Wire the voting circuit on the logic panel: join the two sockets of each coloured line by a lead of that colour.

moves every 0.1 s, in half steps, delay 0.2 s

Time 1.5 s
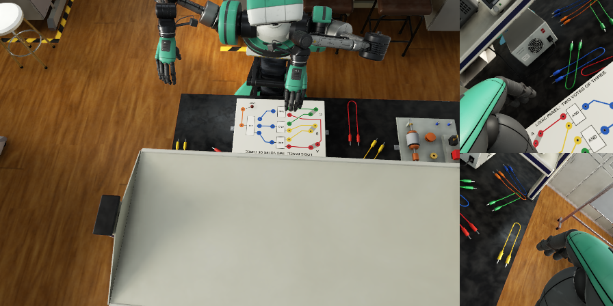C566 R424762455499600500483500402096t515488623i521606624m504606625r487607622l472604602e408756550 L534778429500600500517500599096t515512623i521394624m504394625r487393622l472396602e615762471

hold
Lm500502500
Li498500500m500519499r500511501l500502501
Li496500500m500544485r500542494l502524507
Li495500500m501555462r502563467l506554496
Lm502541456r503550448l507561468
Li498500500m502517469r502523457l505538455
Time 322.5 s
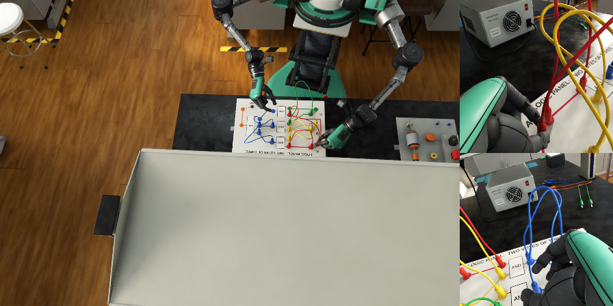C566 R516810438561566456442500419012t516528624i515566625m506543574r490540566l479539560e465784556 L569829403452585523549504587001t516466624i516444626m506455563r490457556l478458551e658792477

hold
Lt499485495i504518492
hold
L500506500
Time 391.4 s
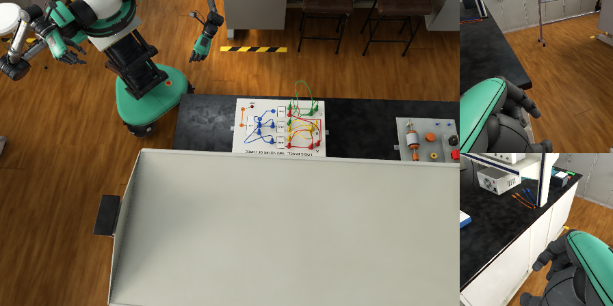C566 R330753466553585509519499402019t515523624i515570625m506543574r490540566l478539559e241773474 L423831525447585503518508598019t515477624i515430626m506457574r490460566l479461560e432799626

B536463509
B538461510
B539460511
B541459511
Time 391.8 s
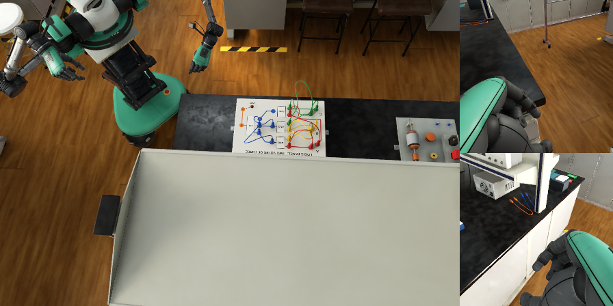C566 R332753446552585511521499402019t515523624i515570625m506543574r490540566l478539559e243773452 L423831507447585501516508598019t515477624i515430626m506457574r490460566l479461560e430799609

B542457511
B543455511
B544454512
B545454512
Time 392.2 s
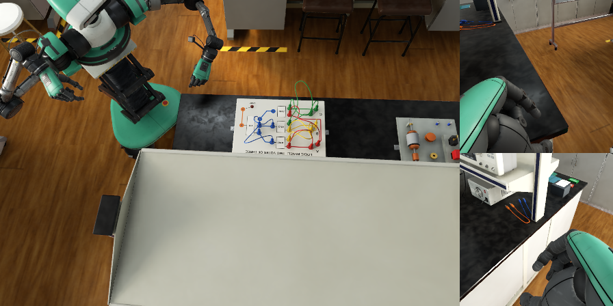C566 R335753423552585513524499403019t515523624i515570625m506543574r490540566l478539559e246773426 L424831487447585499512508599019t515477624i515430626m506457574r490460566l479461560e427799588

B546454512
B546453512
B546452512
B546452512
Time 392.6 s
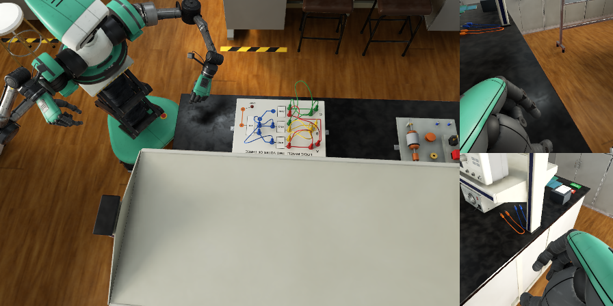C566 R339753396551585514528500404019t515523624i515570625m506543574r490540566l478539559e249773397 L426831464447585498509508599019t515477624i515430626m506457574r490460566l479461560e425799565

B546453512
B546453512
B546454512
B545454512
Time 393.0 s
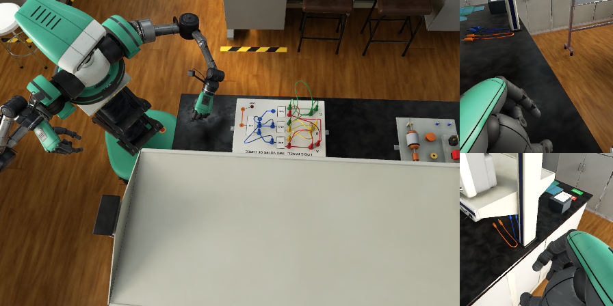C566 R344753370551585516531500405019t515523624i515570625m506543574r490540566l478539559e254773367 L428831440448585496506508600019t515477624i515430626m506457574r490460566l479461560e424799542

B544455512
B543456512
B542458511
B540459511
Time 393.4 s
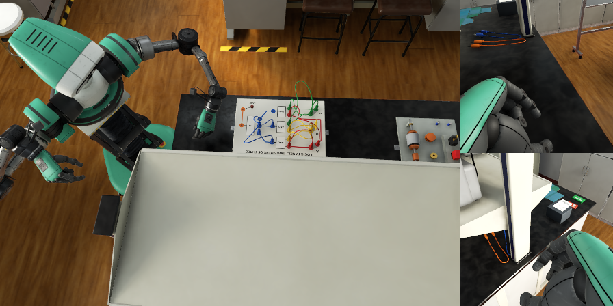C566 R350753344550585518534500406019t515523624i515570625m506543574r490540566l478539559e260773338 L432831417448585494502508600019t515477624i515430626m506457574r490460566l479461560e424799519

B538460510
B537462510
B535464509
B533466509
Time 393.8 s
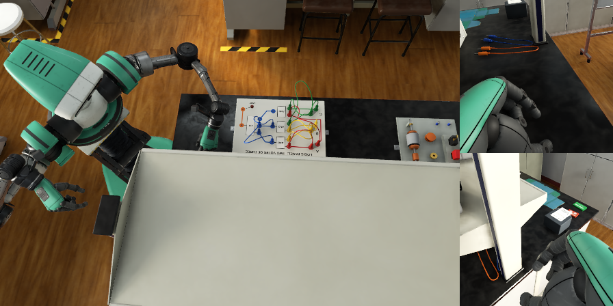C566 R356753321550585520537500407019t515523624i515570625m506543574r490540566l478539559e267773313 L435831397448585492499508600019t515477624i515430626m506457574r490460566l479461560e424799498

B531468508
B529470508
B527473507
B524475506
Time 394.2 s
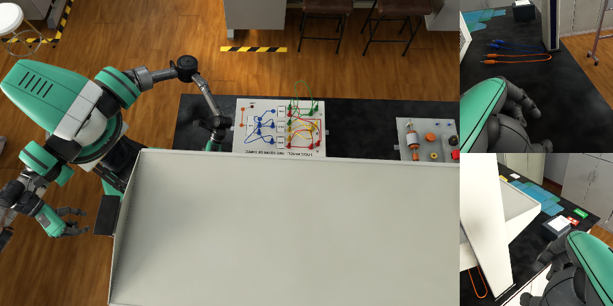C566 R362753302549585521540500408019t515523624i515570625m506543574r490540566l478539559e273773292 L439831380448585491496508600019t515477624i515430626m506457574r490460566l479461560e425799481

B521478505
B519480505
B516483505
B513486504
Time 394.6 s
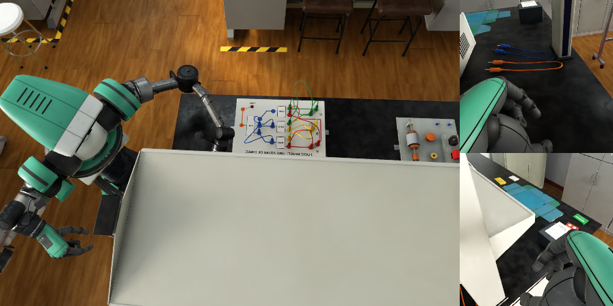C566 R366753288549585522542500409019t515523624i515570625m506543574r490540566l478539559e277773276 L442831368448585490494508600019t515477624i515430626m506457574r490460566l479461560e426799468

B510489503
B508492502
B505495501
hold
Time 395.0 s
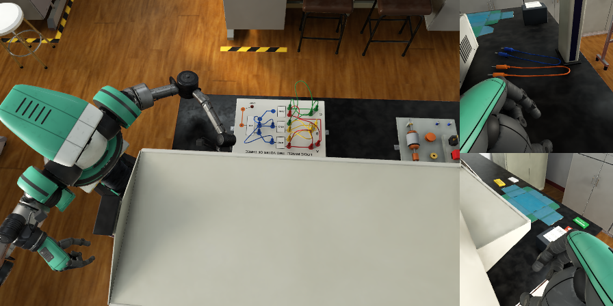C566 R368753281548585523543500410019t515523624i515570625m506543574r490540566l478539559e280773267 L443831361448585490493508599019t515477624i515430626m506457574r490460566l479461560e427799461

hold
hold
R503506515502502504500 L498506499t500495501i499506500
R512518530504502508500 L498516493501502498500
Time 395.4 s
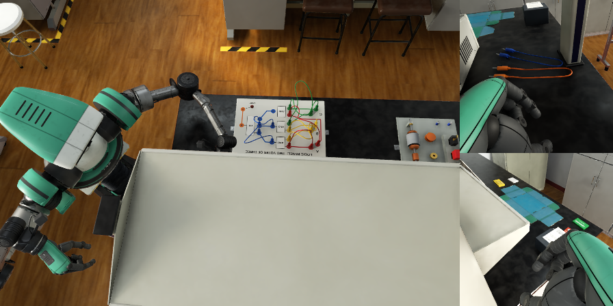C566 R369753279548585523543500410019t515523624i515570625m506543574r490540566l478539559e280773265 L444831359448585489493508599019t515477624i515430626m506457574r490460566l479461560e427799460

R522532550504504514500 L497526490500506497500t500495500i500505500
R527540569506504518500 L497530485500508497500t501490498i502510498r500500499l500500499
R532548589509506525500e577466492 L494530472501508496500t500499500i500501500r500500499l500499500e503508487
R538556601511506529500e574444503 L489524459501512493500t500501500r501500500e512516459
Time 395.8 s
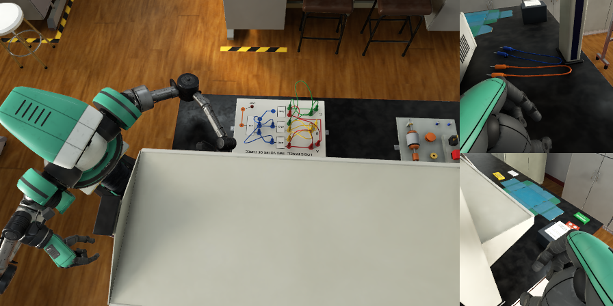C566 R371757285544587524541504409019t515523624i515570625m506543574r490540566l478539559e286772264 L443834358449586490495508600012t515473625i515435626m506457574r490460566l479461560e427800459

R538560604511506529500e570430512 L485514445500516490500r500500501e516518444
R535564604512506527500e564428520 L482510432500516490500
R532568602513506523500e563436524 L480506425501518488500l500501500
R528572601514506518500e569458522 L478504424501520488500
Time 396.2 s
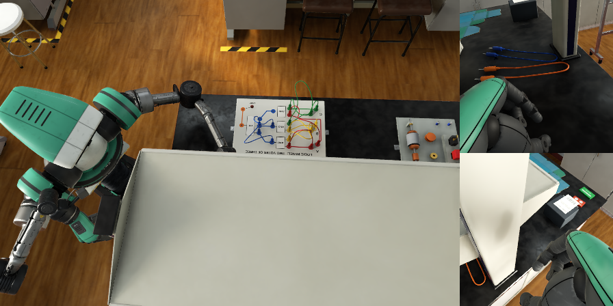C566 R378768305529592528535518408019t515523624i515570625m506543574r490540566l478539559e302762264 L442839351452588495504508600009t515471624i515436626m506457574r490460566l479460560e430803450

R520576600516502512500e572482519 L478502424500520487500
R516578599518500509500 L478502424500522487500
R515576601516498505500 L480500428501522486500r500500499
R521572603513496500500 L479500433501524486500
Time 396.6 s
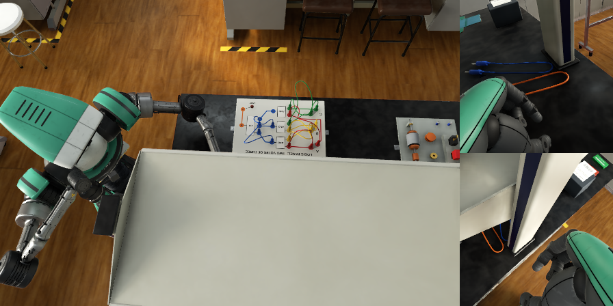C566 R384783327517592536528530409019t515523624i515570625m506543574r490540566l478539559e317752269 L438841335459591502518506598010t515471624i515436626m506457574r490460567l478461560e433805434

R530564608507494495500 L483500438501524486500
R540560608499492492500e600490561 L483498441500522487500
R551566591491490483500e594492569 L485498445500520487500
R562578564485490473500e581510562 L486498446500518487500
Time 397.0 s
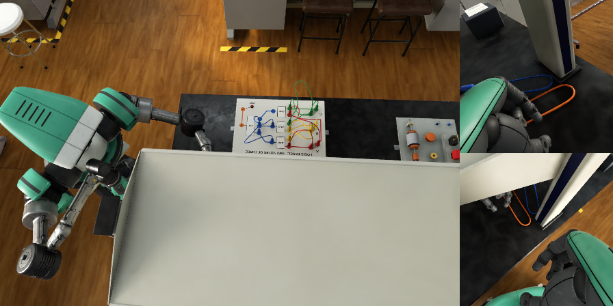C566 R388799348515589543529538412019t515523624i515570625m506543574r490540566l478539559e335752276 L434841321468594509536503593010t515471624i515436626m506457574r490460566l478461560e433804415

R562588518483494466500e557528537 L488496447500514490500
R557594479481498462500e536534518 L488500450499508494500
R551584461482500465500 L495498455500504497500
R544572461484500469500e519552495 L497500462
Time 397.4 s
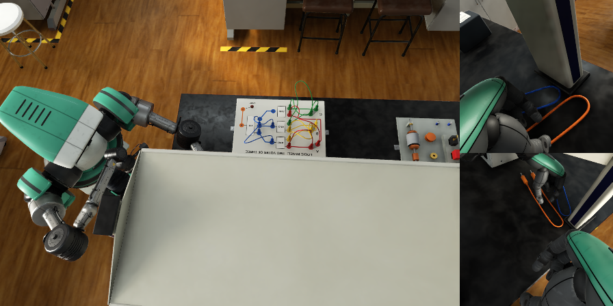C566 R400815360526590535539523411019t515523624i515570625m506543574r490540566l478539559e352753288 L432841310477596513548499588010t515471624i515436626m506457574r490460566l478461560e430800400

R532552469487500474500e516568490 L498498470
R522536479492500481500e508562486 L496500479
R511518489e504536495 L499500489
R505506497498500496500e501514496 L500498497
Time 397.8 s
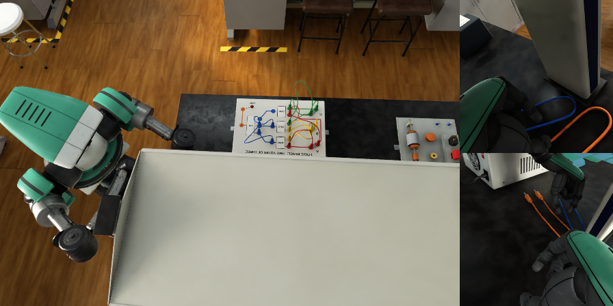C566 R410830352545586524542503409019t515523624i515570625m506543574r490540566l478539559e356763288 L431841301478597514549499587010t515471624i515436626m506457574r490460566l478461560e426798391

hold
hold
L492500504500502500500
L483500509
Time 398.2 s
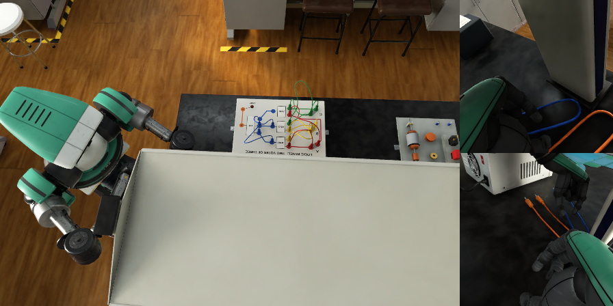C566 R412833350549584522542500409019t515523624i515570625m506543574r490540566l478539559e357767287 L431841300478597514549499587010t515471624i515436626m506457574r490460566l478461560e425797389

L475500516499504502500
L471502518499506502500
L476512514499504502500
L487520507
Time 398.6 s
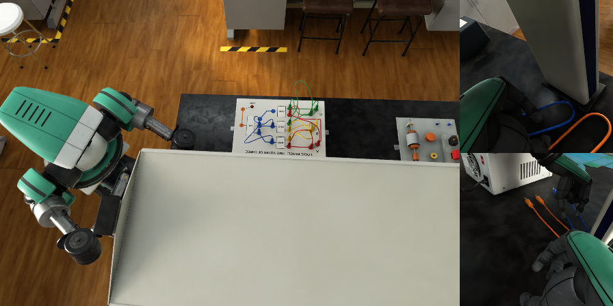C566 R412833350549584522542500409019t515523624i515570625m506543574r490540566l478539559e357767287 L428841301478597514551499586010t515471624i515436626m506457574r490460566l478461560e426799392

L496524502
L500522500
hold
hold
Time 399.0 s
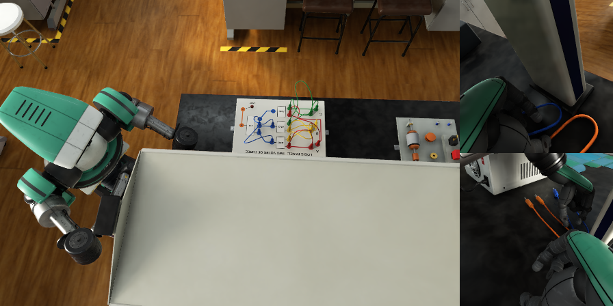C566 R412833350549584522542500409019t515523624i515570625m506543574r490540566l478539559e357767287 L425845303478597513552500585010t515471624i515436626m506457574r490460566l478461560e427802395

hold
Li500499499
Lt499499500i500503499
Lt500496500i501505500
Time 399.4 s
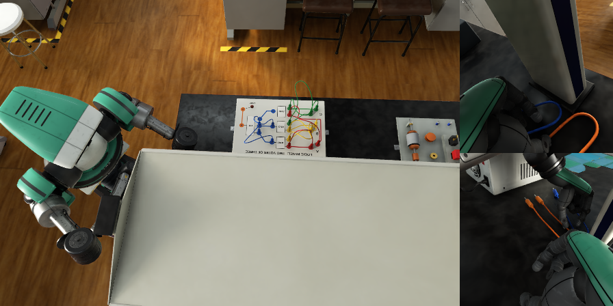C566 R412833351549584522542499409019t515523624i515570625m506543574r490540566l478539559e357767287 L425845303478597513552500585009t515471624i515436626m506457574r490460566l478461560e427802395

L499502502i500503500
Li500504500
L498502499t500495500i500504500
L498500499
